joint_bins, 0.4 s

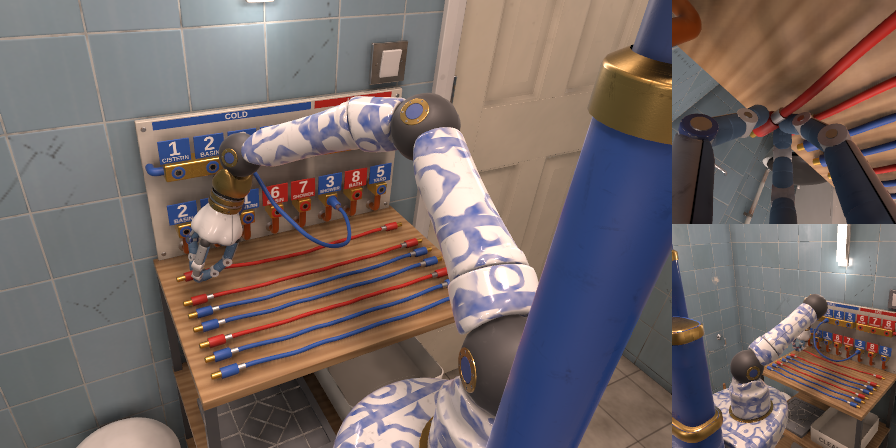R joints 23 60 56 82 -36 51 -161, 617 171 46, 7 34 -94, -97 -20 -15, 7, tips 0 -24 145, 3 1 146, -6 2 148. Torso joints 461. Base. Camera -172 389 675, 70 -46 -54, -52 -85 4

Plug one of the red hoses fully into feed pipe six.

131 118 130 138 131 127 137 42 128 128 128 128 128 128 128 128 128 128 128 128 128
